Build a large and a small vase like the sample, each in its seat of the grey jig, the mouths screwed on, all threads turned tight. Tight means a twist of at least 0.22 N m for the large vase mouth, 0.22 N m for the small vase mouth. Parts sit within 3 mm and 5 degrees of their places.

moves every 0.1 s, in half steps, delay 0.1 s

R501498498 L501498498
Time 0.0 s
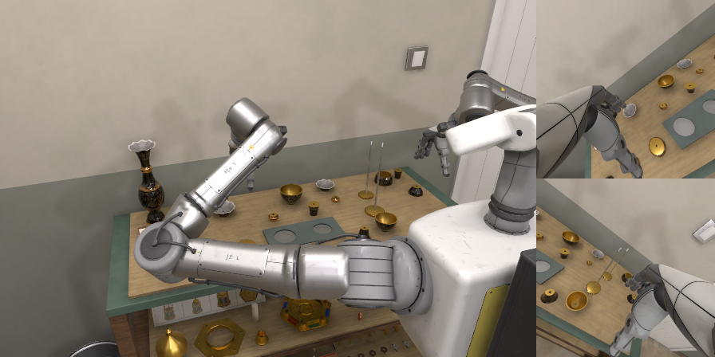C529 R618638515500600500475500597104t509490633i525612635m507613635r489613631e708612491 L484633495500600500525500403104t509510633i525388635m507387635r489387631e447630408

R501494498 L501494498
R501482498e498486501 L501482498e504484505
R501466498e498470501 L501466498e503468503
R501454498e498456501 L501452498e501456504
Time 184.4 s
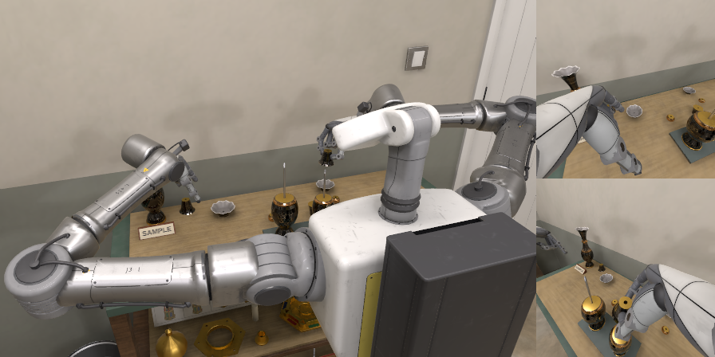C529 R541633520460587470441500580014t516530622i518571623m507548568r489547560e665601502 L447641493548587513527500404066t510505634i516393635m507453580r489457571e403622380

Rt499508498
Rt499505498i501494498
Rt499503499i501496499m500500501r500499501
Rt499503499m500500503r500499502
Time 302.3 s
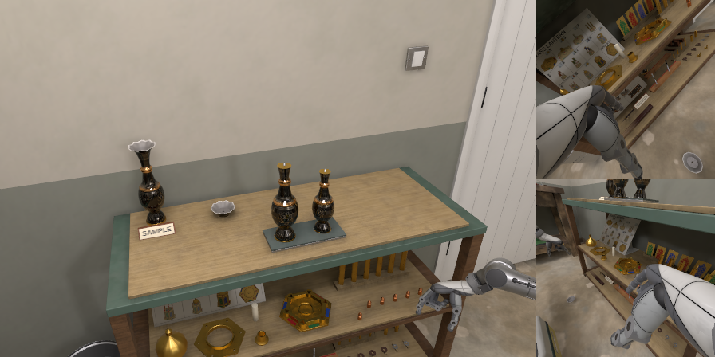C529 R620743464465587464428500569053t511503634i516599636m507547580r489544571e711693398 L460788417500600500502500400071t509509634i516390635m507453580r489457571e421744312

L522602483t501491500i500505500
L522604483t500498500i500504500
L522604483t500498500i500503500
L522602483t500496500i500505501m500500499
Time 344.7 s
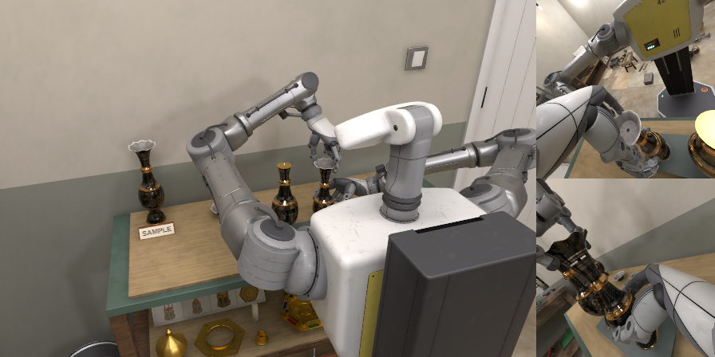C529 R542674521425537446442500581061t512510634i526585635m508589635r489547560e671622501 L541640520501600500428500569037t513485634i517413635m507451568r489453560e462610482

Rt506525497 L496496495501510502500
Rt506525498 L499496496501494502500i500499500
Rt506525498 L501496498498450501500t500499500i500499500
Rt506525498 L499496498500410500500t500502500i500496500
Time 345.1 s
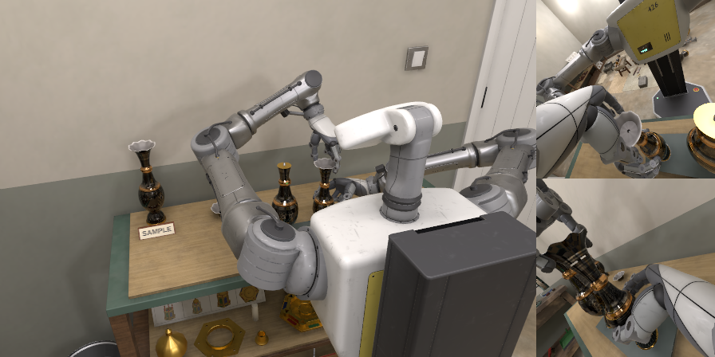C529 R542674521425537446442500581061t512510634i526585635m508589635r489547560e671622501 L541640519500600500427500568040t512488634i517412635m507451568r489453560e465609483

Rt506525497 L497498497502394499500t499506500i500491500m500501505r500502504e410478450
Rt506525497 L498498494501392498500t499510500i500490500m500501506r500503507
Rt506525497 L501498496501392498500i500494500m500500506r500503507
Rt506525497 L501498498501392498500t499503500m500500506r500501506
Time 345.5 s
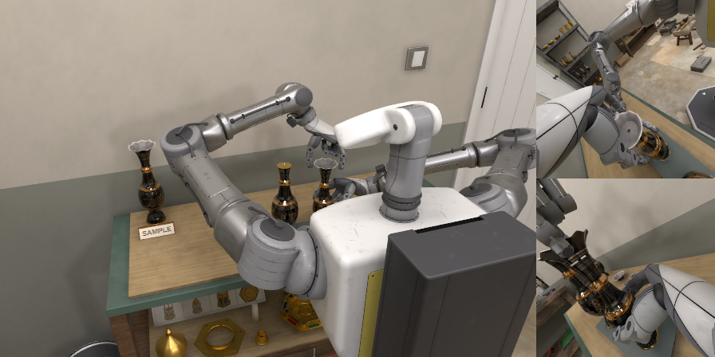C529 R542674521425538446442500581061t512510634i526585635m508589635r489547560e671622501 L541639519498600500400498497052t511495634i517402635m507452573r489456565e448604474

Rt506525497 L501498498503394497500m500500506r500500504
Rt506525497 L499498498503396497500m500501505r500500503e494450477
Rt506525497 L501498498501396498500
Rt506525497 L501500498502394499500i499500500
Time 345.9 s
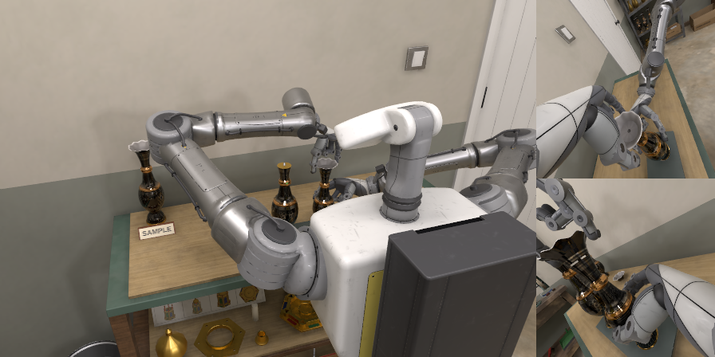C529 R542674521425538446442500581061t512510634i526585635m508589635r489547560e671622501 L541639519499600499432499427054t511497634i517401635m507453579r489456571e442592466

Rt506525497 L502500499502392499500
Rt506525497 L501498502502392501500t500498500i499504500e577456531
Rt506525498 L500498500502392501500t501494500i500507500
Rt506525498 L500498500503400503500t501491500i500510500
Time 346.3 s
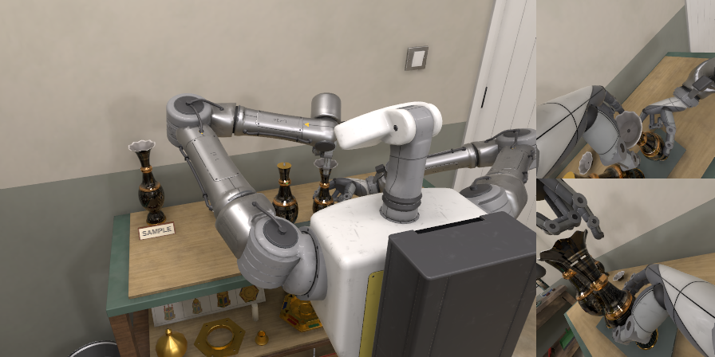C529 R542674521425538446442500581061t512510634i526585635m508589635r489547560e671622501 L542639520501600499516499401050t511495634i516405635m507453580r489456571e458582472

Rt506525497 L498498501501438504500t502490500i501511500
Rt506525497 L498498499501474504500t502489500i501506500
Rt507525497 Lt499500500i501502500
Rt507525497 Lt500495500i500507500m500500499r500500499
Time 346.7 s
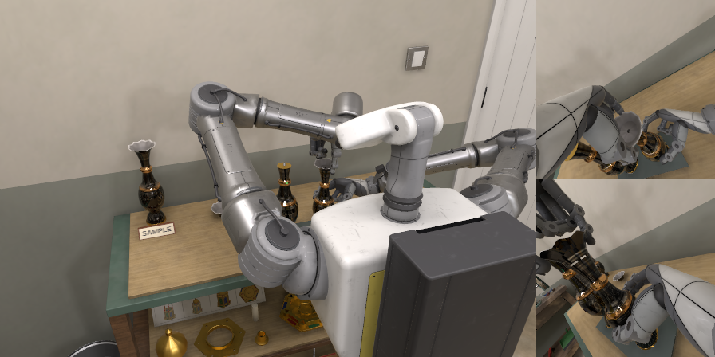C529 R542674521425538446442500581061t512510634i526585635m508589635r489547560e671622502 L541639520500600500543500410039t512487634i517411635m507453580r489456571e466579474

Rt507525497 Lt500491499i500513499m500500496r500500497
Rt507525497 Lt500487499i500514499
Rt507525497 L499498498500510500500t501485499i501515499m500500497r500500497
Rt507525497 L499500496500550500500t501486499m500500497r500500497e455516487
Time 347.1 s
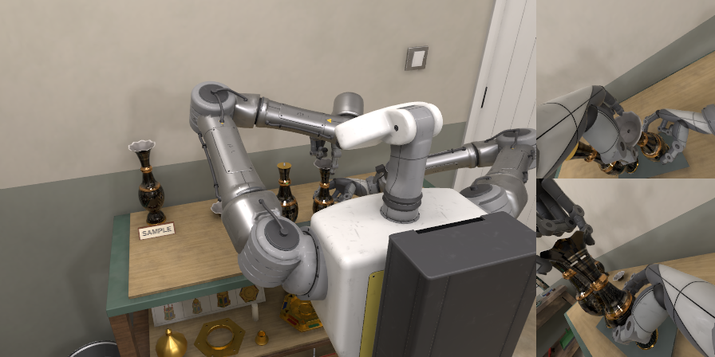C529 R542674521425538446442500581061t512510634i526585635m508589635r489547560e671622502 L542640520500600500543500409037t513487634i516414635m507453576r489456568e466579474

Rt507525497 L499500496499588498500t501486499m500500497r500500497
Rt507524497 L496500495499606498500t501486498i501514498m500500497r500500497
Rt507525498m498487498 L497500497499610498500t501486498m500500497r500499497e414548468
Rt507525498 L497500497499610498500t501487499m500500497r500499497
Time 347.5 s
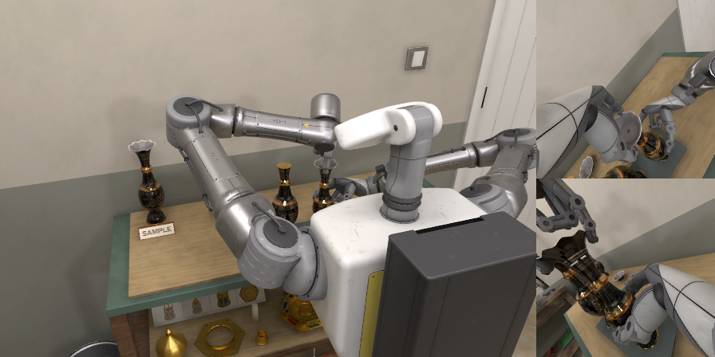C529 R542674521425538446442500581061t512510634i526585635m508589635r489547560e671622502 L542640519499600499480499402036t513486634i517414635m507453573r489456564e452585470

Rt507525498 L497500497501608498500t501487499m500500497r500499497
Rt507525497 L495498497501606496500t501486499m500499497r500499498
Rt507525497 L495498497499604496500t501486499
Rt507525497 L498498499499606496500t501486499m500499498r499498499
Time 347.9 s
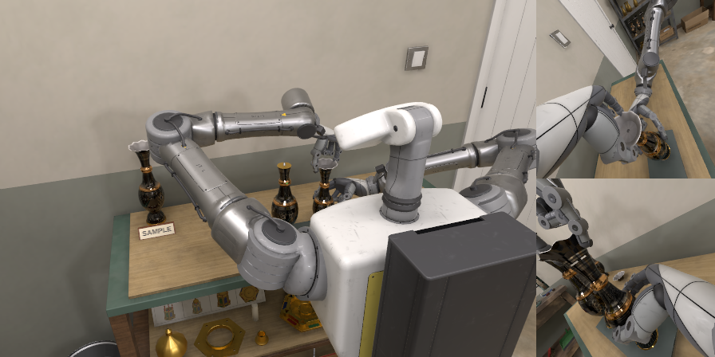C529 R542674521425538446442500581061t512510634i526585635m507589635r489547560e671622501 L541640519499600500416499446036t513486634i516415635m507452569r489455561e442592466

Rt507525497 L498498499498608499500t501487499m500499499
Rt507525497 L498498499498608499500t501487499
Rt507525497 L499498498498610499500t501487499
Rt507525497 L499498498498610499500t501487499e592528556
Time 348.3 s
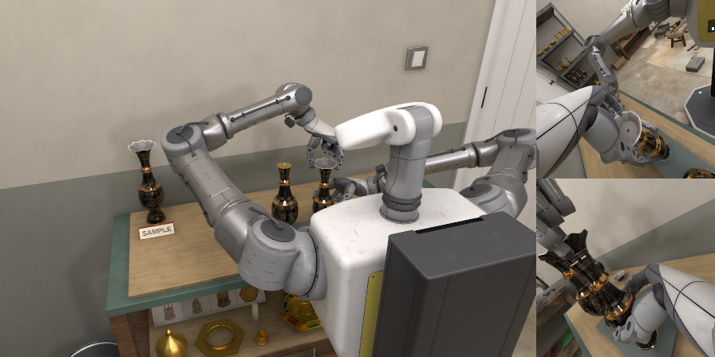C529 R542674521425538446442500581061t512510634i526586635m507589635r489547560e671622501 L541640519499600501403499523037t513486634i516415635m507451567r488453560e448603474

Rt507525497 L499498498498602501500t501490499i501510499
Rt507525497 L499498498498568501500t500497500i500503500
Rt507525497 L499496498498530501500t500501500i500499500
Rt507524497 L497496497498512501500
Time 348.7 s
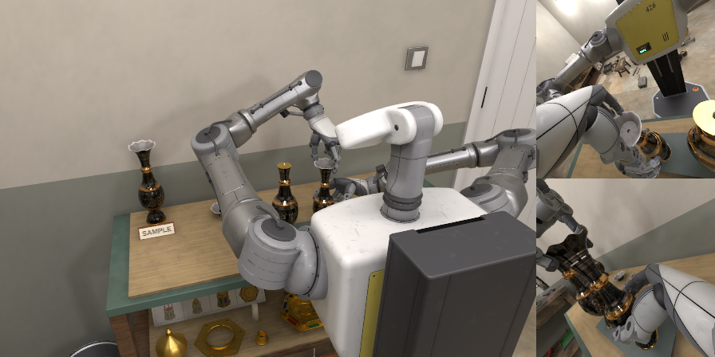C529 R542674521425537446442500581061t512510634i526586635m507589635r489547560e671622501 L541640519501600500433500574038t512487634i517414635m507451567r488453560e464608483

Rt507525497 L499496496499500502500
Rt507525498 L501496498501458502500t500501500i500499500
Rt507525498 L499498498500416500500t500502500i500498500e424488465
Rt507525497 L496498495499396498500t499506500i500492500m500501504r500501503
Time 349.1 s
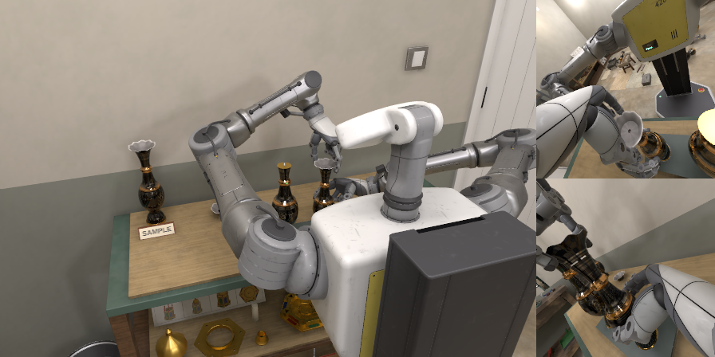C529 R542674521425537446442500581061t512510634i526585635m507589635r489547560e671622502 L541640520499600500420499560042t512489634i517412635m507451567r488453560e463608482

Rt507525497 L497498497501392498500t499510500i500487500m500502507r501503507
Rt507525497 L501498498501390498500t499508500i500490500m500502508r501503507e428452443
Rt507525497 L501498498501392498500t500503500i500496500m500500507r500502507
Rt506525497m500488497 L501498496501394498500t500499500i500501500m500500505
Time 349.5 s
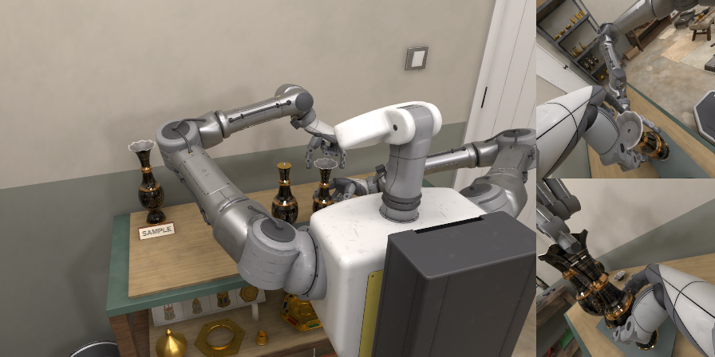C529 R542674521425538446442500581061t512510634i526585635m507589635r489547560e671622501 L541640520498600499403498474056t511498634i517400635m507453576r489456568e444596469

Rt506525497 L499498496503396497500m500500504r500500503
Rt506525498 L501498498503396497500m500500502
Rt506525498 L501498498501394498500
Rt506525498 L502500499502392499500
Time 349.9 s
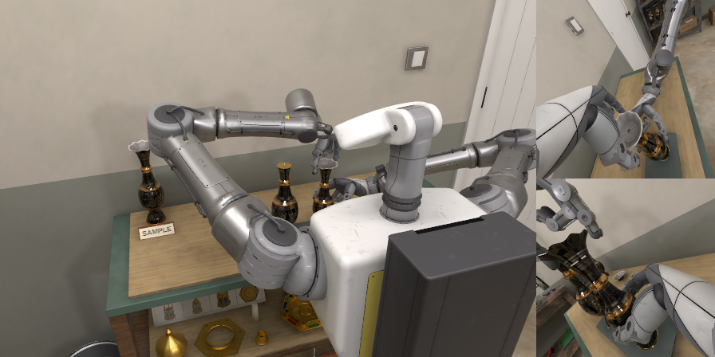C529 R542674521425538446442500581061t512510634i526585635m507589635r489547560e671622501 L541639519500600499441499419054t511497634i517401635m507453580r489456571e443587465

Rt506525498m499488498 L500500500502390501500t500498500i499503500
Rt507525497 L500500500502392501500t501495500i500506500e590454531
Rt507525497 L500498500502396501500t501492500i500509500
Rt507525497 L500498500501428504500t501490500i500510500
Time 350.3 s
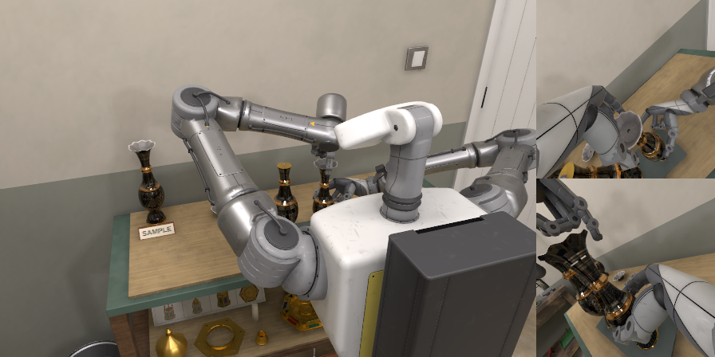C529 R542674521425538446441500581061t512510634i526585635m507589635r489547560e671622501 L542640520501600499517499402049t511494634i516405635m507453580r489456571e457579470

Rt506525498 L498498499501468504500t502489500i500511500
Rt506524498 Lt502491500i500501500
Rt506524498 Lt500497500i500505500
Rt507525498 Lt500492500i501511500m500500497r500500497
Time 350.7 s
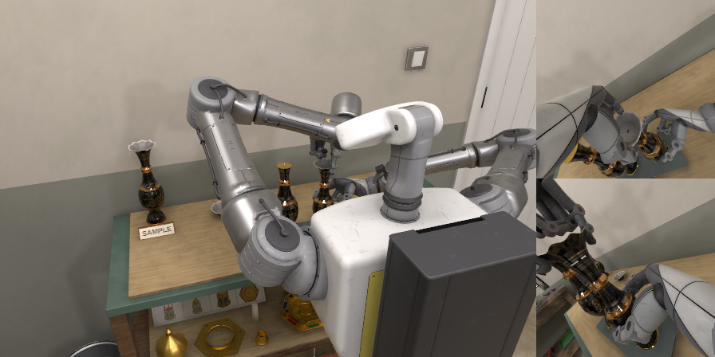C529 R542674521425538446442500581061t512510634i526586635m507589635r489547560e670622502 L542640520500600500540500408039t513486634i516411635m507453580r489456571e466575472

Rt507525498 Lt500488499i501516499
Rt507525498 Lt500487499m500500496r500500497
Rt507525497 L498498499500504500500t501485498i501514498m500500497r500500497
Rt507525497 L499500496500538500500t501485498m500500497r500500497
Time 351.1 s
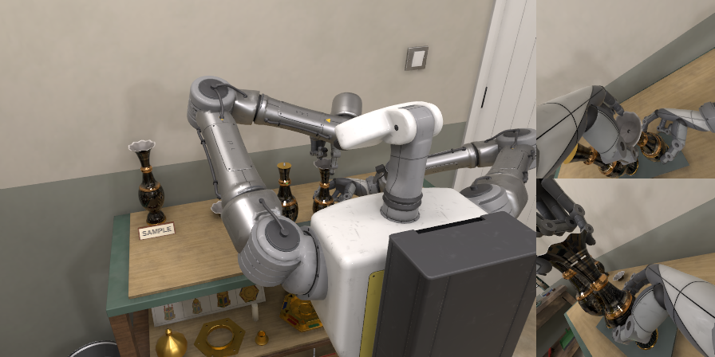C529 R542674521425537446442500581061t512510634i526586635m507589635r489547560e671622502 L542640520500600500539500408038t512487634i517414635m507453576r489456568e466575472

Rt507525497 L499500496500580500500t501486499m500500497r500500497e424534480
Rt507524498 L495500495499602498500t501486499m500500497r500499497
Rt507524498 L496500495499606498500t501487499m500500497r500499497e413548470
Rt507525498 L497500497501606498500t500486499m500500497r500499497
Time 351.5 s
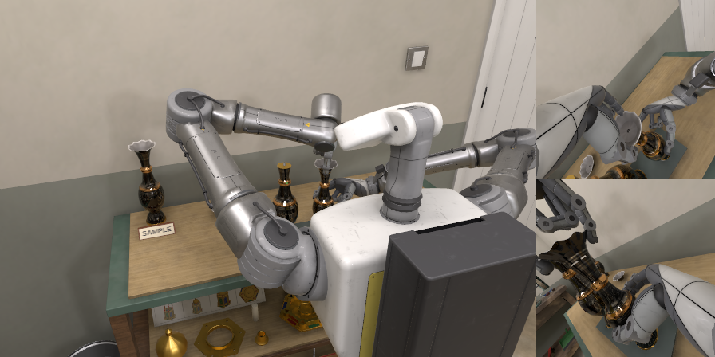C529 R542674521425538446442500581061t512510634i526585635m507589635r489547560e671622502 L542640519499600499482499402037t513486634i517414635m507453572r489456564e453581469

Rt507525497 L498500499501606498500t500487499m500500497r500499498
Rt507525497 L495498497499604496500t500486499m500499497r500499498
Rt507525497 L496498499499602496500t500487499r500499499
Rt507525498 L498498501499602496500t500487499m500499499r500499499
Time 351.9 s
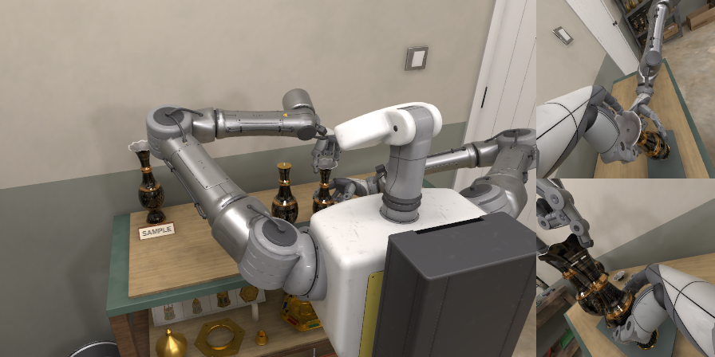C529 R542674521425538446442500581061t512510634i526586635m507589635r489547560e671622501 L541640519499600500413499451036t513485634i517415635m507452568r489454561e442591465

Rt507524498 L498498499499604498500t500487499
Rt507524498 L498496499499606498500t500487499
Rt507525497 L499496498498608499500t500487499
Rt507525497 L499498498498608499500t500487499e587536559
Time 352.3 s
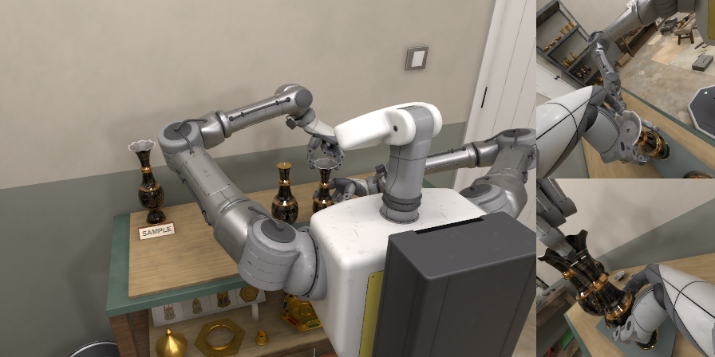C529 R542674521425538446442500581061t512510634i526585635m507589635r489547560e671622501 L541640519500600501404499527036t513486634i517415635m507452568r489454560e451603475

Rt507525497 L499496498498604501500t500489499i500511499
Rt507525498 L499496498498574501500t500495500i500504500
Rt507525498 L501496498498536501500t500501500i501500500
Rt507525498 L499496496498512501500i500499500
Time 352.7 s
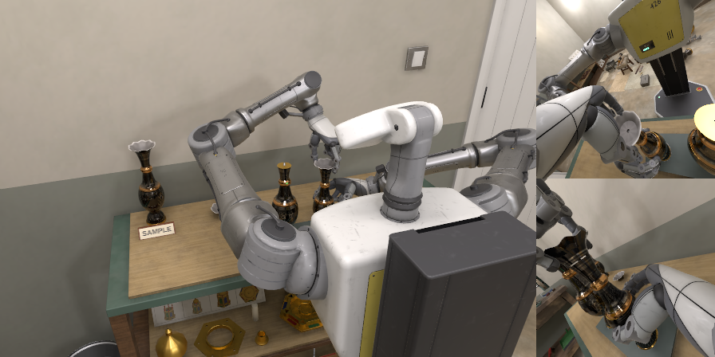C529 R542674521425537446442500581061t512510634i526586635m507589635r489547560e671622501 L541640520501600501430500571037t513486634i517414635m507452568r489454560e463606482

Rt507525497 L499494496
Rt507525497 L499496498499468502500t500499500i500499500
Rt507525497 L499498498501424502500t500501500i500498500e435484468
Rt507525497 L497498497502398499500t499505500i500493500m500501502r500501502
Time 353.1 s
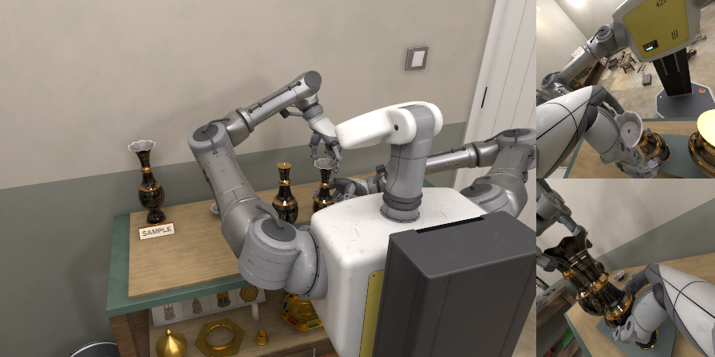C529 R542674521425537446442500581061t512510634i526586635m507589635r489547560e671622502 L541640520499600500415499553041t512489634i517412635m507452568r489454560e458605480

Rt507525498 L496496495501392498500t499510500i500488500m500501506r500501506e414462443
Rt507524498 L499496498501392498500i500489500m500502508r500501506
Rt507524497 L501498498501392498500t499504500i499495500m500501508r500501506
Rt507525497 L501498498503396497500t500499500i499500500m500500506r500501505
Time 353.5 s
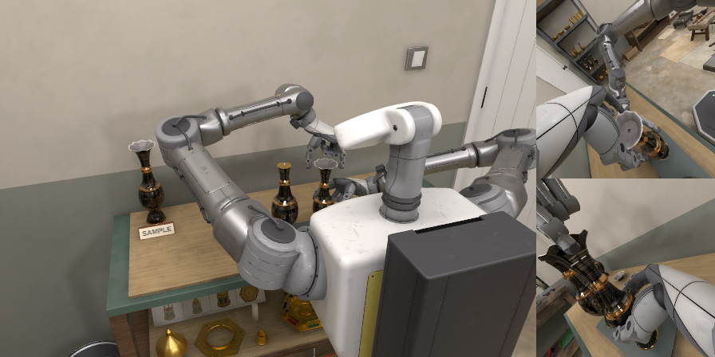C529 R542674521425538446442500581061t512510634i526586635m507589635r489547560e671622501 L541640520498600499401498485055t511498634i517400635m507454575r489455566e446597471

Rt507525497 L501498496503398497500m500499504r500501504
Rt507524498 L501498496503398497500t500499500r500501503
Rt507524498 L501500498501396498500
Rt507524498 L502500499502394499500e550462517
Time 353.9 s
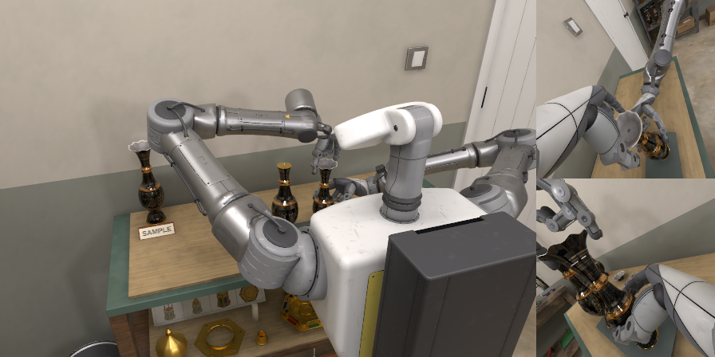C529 R542674521425538446442500581061t512510634i526586635m507589635r489547560e671622501 L541640519500600499448499415054t511497634i516401635m507453580r489457571e445583464

Rt507525497 L502498501502392501500i500502500
Rt507525497 L502498499502390501500t500497500i500505500
Rt507525497 L500498500502392501500t501493500i500508500e601454528
Rt507524498 L498498501503418503500t501490500i500510500
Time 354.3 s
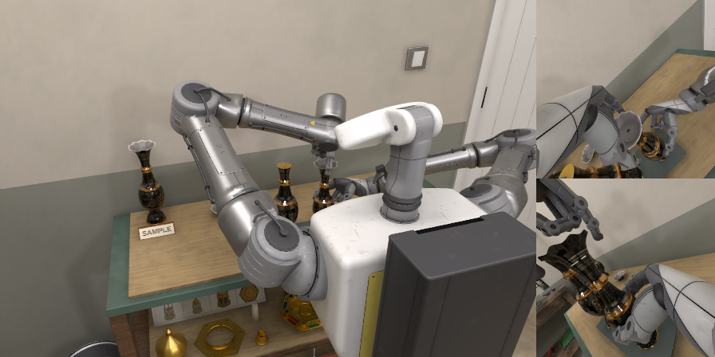C529 R542674521425537446442500581061t512510634i526586635m507589635r489547560e671622501 L542640520501600499526499403049t511494634i516406635m507453580r489457571e462573469

Rt507525498 L498498499503458503500t502489500i500511500
Rt507524498 L498498499501486502500t502490500i500506500
Rt507524497 Lt500499500
Rt507525497 Lt500494500i501508500m500500498r500500498
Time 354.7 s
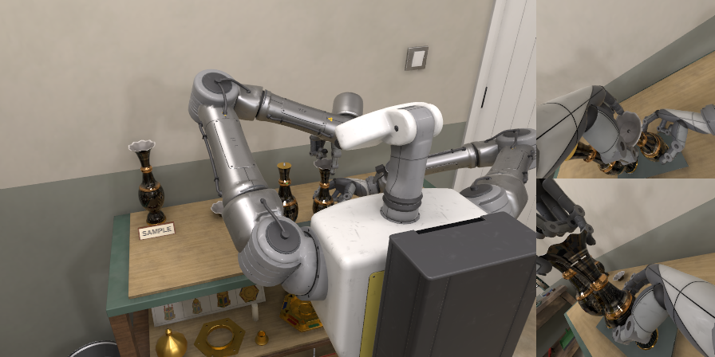C529 R542674521425538446442500581061t512510634i526585635m507589635r489547560e670622502 L542640520500600500543500410039t512487634i516412635m507453580r489457571e468571470

Rt507525497 Lt500489499i501514499m500500496r500500497
Rt507525498 L497498497t500487499i501514499r500500497
Rt507525498 L497500497500526500500t500486498i501515498m500500497r500500497
Rt507525498 L499500496500570500500t500486499m500500497r500500497
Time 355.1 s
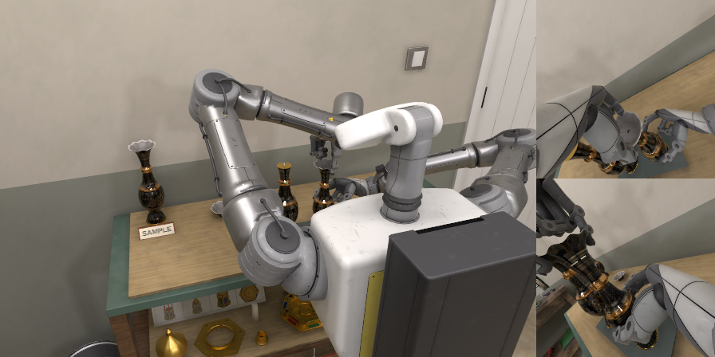C529 R542674521425537446442500581061t512510634i526586635m507589635r489547560e671622502 L542640520500600500541500409037t512487634i516414635m507453576r489457568e468571471

Rt507524497 L497500497499598498500t500486499m500500497r500500497e409542477
Rt507524497 L496500495499606498500t500486499m500500497r500500497
Rt507525497 L496500495501606498500t500486499i501513499m500500497r500499497
Rt507525498 L497500497501606498500t500486499m500500497r500499497
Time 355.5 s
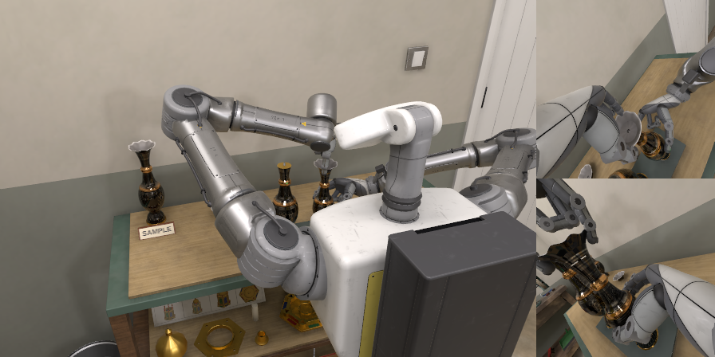C529 R542674521425538446442500581061t512510634i526585635m507589635r489547560e671622502 L542640519499600499472499404037t513486634i516415635m507453572r489456564e452578467

Rt507525498 L497500497499604496500t500486499m500500497
Rt507525498 L498498499499600496500t500487499m500499497r500499498
Rt507525497 L498496501501598496500t500487499e492566523
Rt507525497 L498496499499600498500t500487499r500499499
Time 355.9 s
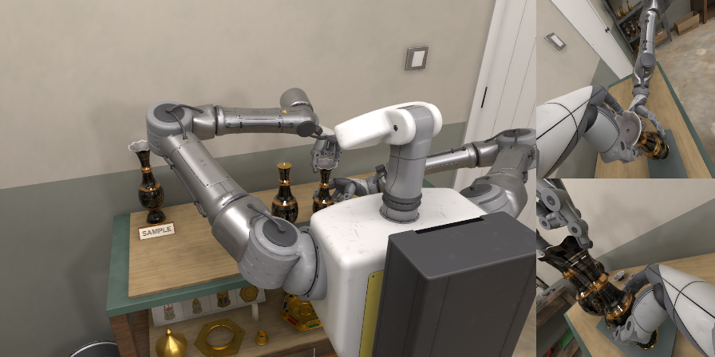C529 R542674521425538446442500581061t512510634i526586635m507589635r489547560e671622501 L541640519498600500413499450036t513486634i516415635m507452569r489455561e443586464

Rt507525497 L496498499499604498500t500487499r500498499
Rt507525498 L499498498499608498500t500487499
Rt507524498 L499496498498608499500t500487499
Rt507524497 L499496498498608499500t500487499
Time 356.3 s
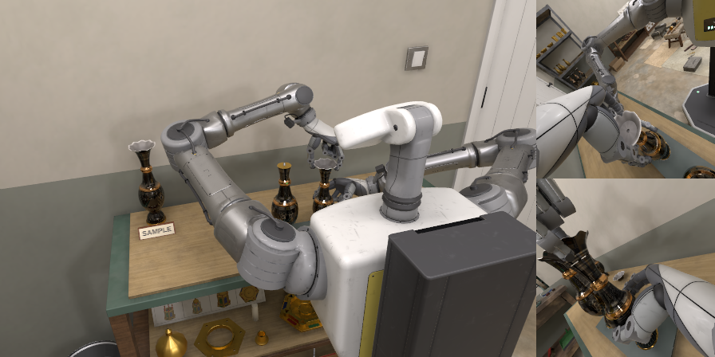C529 R542674521425538446442500581061t512510634i526586635m507589635r489547560e671622501 L541640519499600501403499526036t513486634i516415635m507452568r489453560e448601473

Rt507525497 L499496498498588499500t500493499i501507499
Rt507525497 L499496498498550501500t500499500i500501500
Rt507525498 L499496498498520501500t500501500i500499500
Rt507525498 L499494496498508501500e516494506
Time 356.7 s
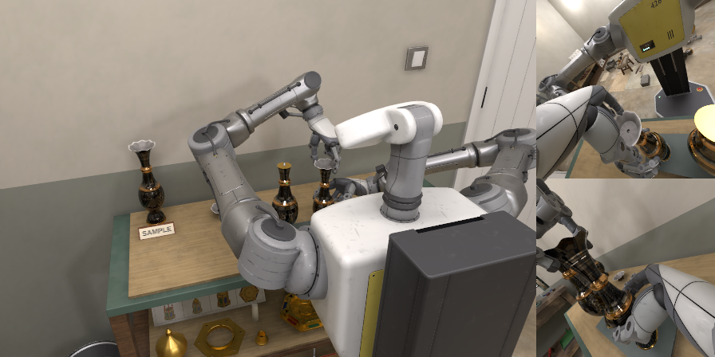C529 R542674521425537446442500581061t512510634i526586635m507589635r489547560e671622502 L541640519500600501429500570038t512487634i516414635m507452568r489453560e463607482

Rt507524498 L499496498498484501500i500499500e493492496
Rt507525497 L499496498500440500500t500501500
Rt507525497 L497498497500406500500t500503500i500496500e417482456
Rt507525497 L496498495500394500500t499508500i500490500m500501505r500502505
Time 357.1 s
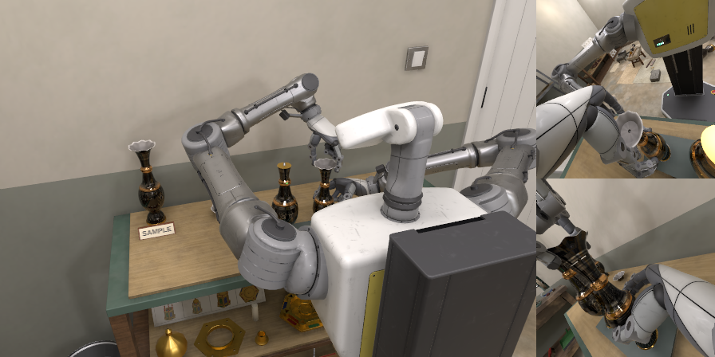C529 R542674521425537446442500581061t512510634i526586635m507589635r489547560e671622502 L541640520499600500412499548042t512490634i516412635m507452568r489453560e459606480

Rt507525497 L499498496502390499500t498511500i499487500m500502508
Rt507525497 L501498498503390497500t499506500i500491500m500502508r500501506e442436441
Rt507524498 L501498498503394497500t500501500i500498500m500500507r500501506
Rt507524498 L501498498503398497500t500498500i500502500r500501505
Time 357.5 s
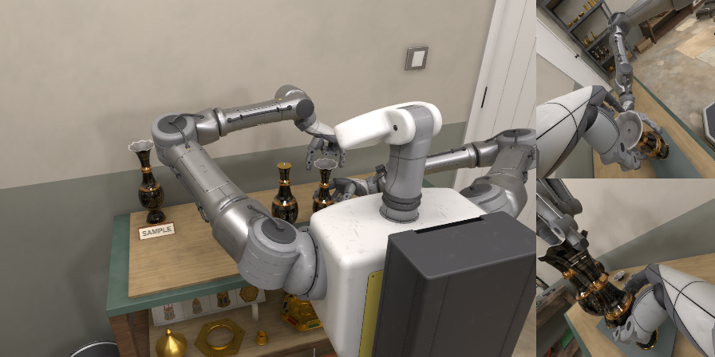C529 R542674521425538446442500581061t512510634i526586635m507589635r489547560e671622501 L541640519498600499405498470056t510499634i516399635m507454576r489455566e444595468

Rt507524497 L501498498503400497500t500498500r500502504
Rt507525497 L501498498501398498500r500501502
Rt507525497 L501500498501394498500m500500501
Rt507525498 L502500499504392499500
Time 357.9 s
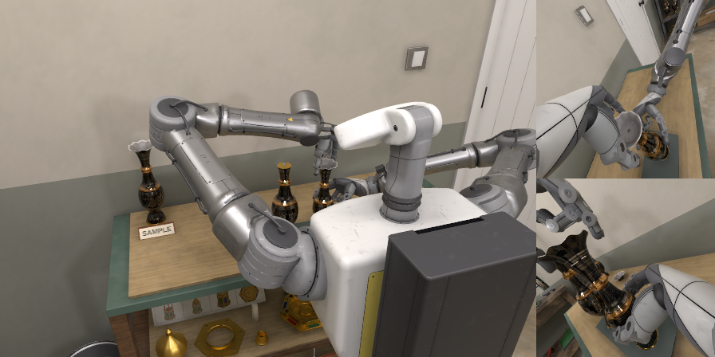C529 R542674521425538446442500581061t512510634i526586635m507589635r489547560e671622501 L541640519500600498452498412054t511497634i516401635m507453579r489457571e445583464

Rt507525498 L501498502502392501500t500499500i500503500e585456530
Rt508525497 L500498500501390502500t501496500i500506500
Rt508525497 L500498500501404504500t501493500i500509500
Rt508525497 L498498501503442503500t501490500i500510500
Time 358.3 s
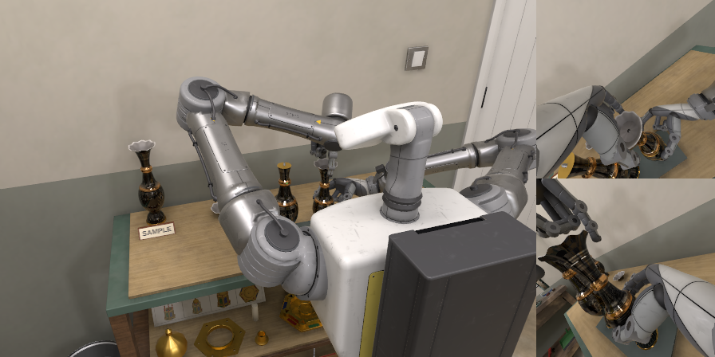C529 R542674521425537446442500581061t512510634i526586635m507589635r489547560e671622501 L542640520501600499530499405049t511494634i516406635m507453580r489457571e461575469

Rt508524498 L498498499501476504500t501490500i500511500
Rt508524498 L497500497501494502500t501490500i500505500
Rt508524498 Lt500499500
Rt508525497 Lt500494499i501509499m500500497r500500498
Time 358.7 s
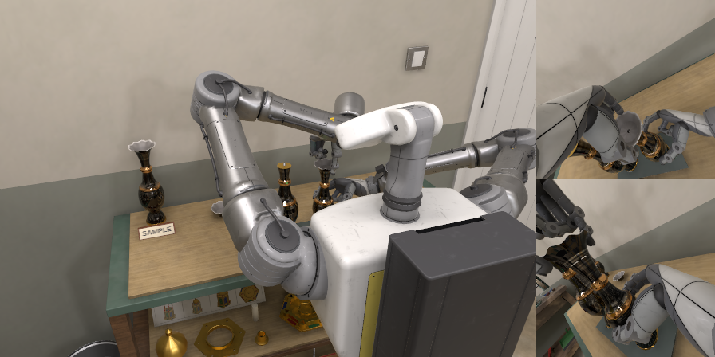C529 R542674521425538446442500581061t512510634i526586635m507589635r489547560e671622502 L542640520500600500547500411038t512487634i516412635m507453580r489457571e469572472

Rt508525497 L498498499t500489499i502515499r500500497
Rt508525497 Lt500488499m500500496r500500497
Rt508524498 Lt500486499i501515499m500500497r500500497
Rt508524498 Lt500486499m500500497r500500497
Rt508524497 L499496498t500486499m500500497r500500497
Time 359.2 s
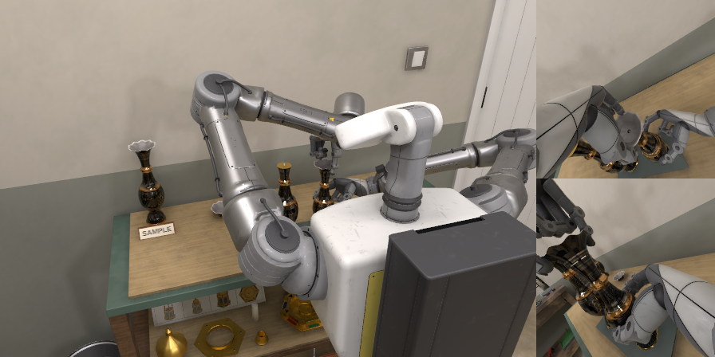C529 R542674521425538446442500581061t512510634i526586635m507589635r489547560e671622502 L541640520500600500547500411037t512487634i517414635m507453576r489457568e469572472

Rt508525497 Lt501486499m500500497r500500497
Rt508525497 Lt501486499m500500497r500499497
Rt508525498 Lt501486499m500500497r500499497
Rt508524498 L499496496500502500500t501486499m500500497
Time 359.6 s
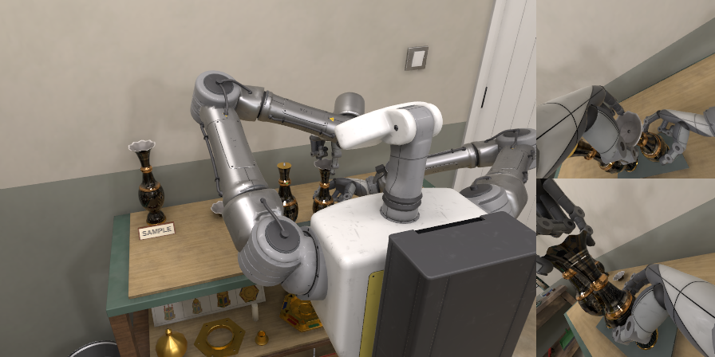C529 R542674521425538446442500581061t512510634i526586635m507589635r489547560e671622502 L542640520500600500546500411037t512487634i517414635m507453572r489456563e469572472

Rt508524498 L499498496500532500500t501486499m500499497r500499498e469508492
Rt508525497 L499498496500576500500t501486499
Rt508525497 L496500495499602498500t501486499r500499499
Rt508525497i497487499 L495500495499608498500t501486499m500499499r500498499e405548470
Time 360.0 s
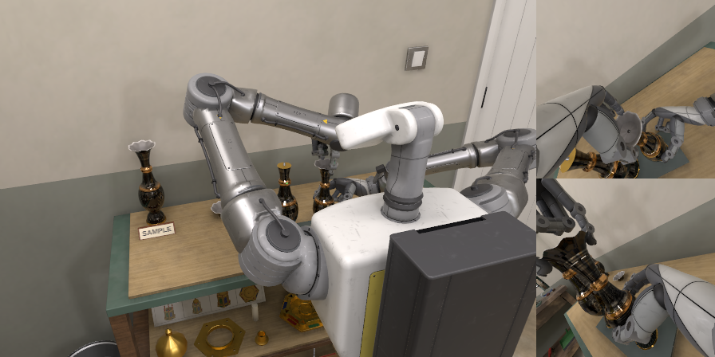C529 R542674521425537446442500581061t512510634i526586635m507589635r489547560e671622502 L542640520499600500521500402038t512487634i516414635m507452568r489455561e462574470

Rt508525498 L497500497499608498500t501486499
Rt508525498 L499500496499610498500t501486499
Rt508524497 L497498497499606496500t501486499
Rt508524497 L495498497501602496500t501487499i501514498
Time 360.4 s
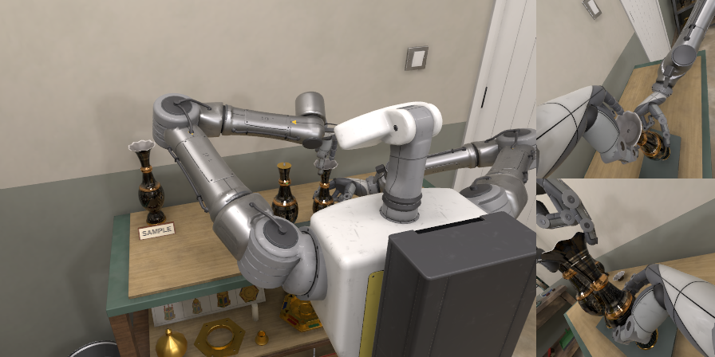C529 R542674521425538446442500581061t512510634i525586636m507589635r489547560e671622501 L541640519498600499436498423038t513486634i516415635m507451568r489453560e443585464

Rt508525497 L496498499501602498500t501487499e492572525
Rt508524497 L498498499499604498500t501487498
Rt508524498i498486498 L498498499498608499500t501486498
Rt507524498 L499498498498610499500t501486499
